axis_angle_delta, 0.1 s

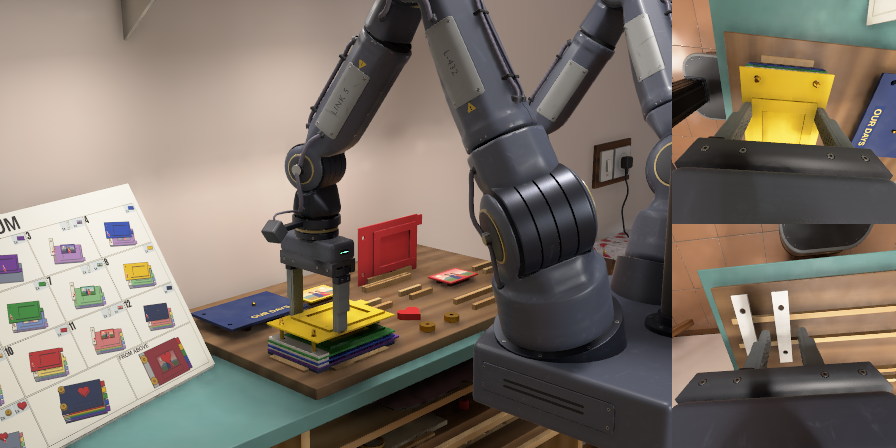R 381 -236 53, 0 0 -100, -1 100 0, 36. L 404 246 79, 1 1 -100, 100 1 1, 83. Base. Camera -524 1078 519, 71 -67 -24, -69 -73 -2

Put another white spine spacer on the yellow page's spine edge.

right position: 0.0 0.1 -0.5; rotation: 0.22 -0.94 -0.27 0.1
left position: 0.0 -0.1 -0.6; gripper: 7.3
base: 0.0 0.0 0.0
